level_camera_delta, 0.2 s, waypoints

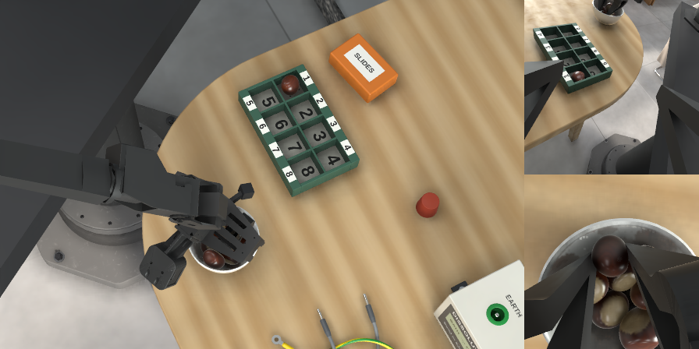R -7 1159 401, 30 94 15, 74 -13 -66, 22. L 81 993 795, -26 41 -87, -96 -5 26, 66. Camera 1199, 3 92 38, 100 -3 0

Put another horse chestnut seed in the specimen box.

R499484503502498500496 L500500500500500500500
